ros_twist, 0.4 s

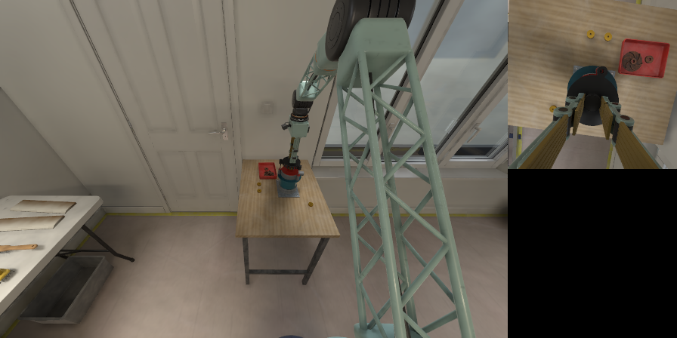R 916 -20 259, 0 0 -100, 100 0 0, 32. Base. Camera 66 210 830, 79 0 -61, 0 -100 0

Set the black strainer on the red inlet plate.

twist: {linear: {x: -0.002, y: 0.000, z: -0.024}, angular: {x: 0.00, y: 0.00, z: 0.00}}
gripper: {position: 0.024}
cmd_vel: {linear: {x: 0.000, y: 0.000}, angular: {z: 0.000}}
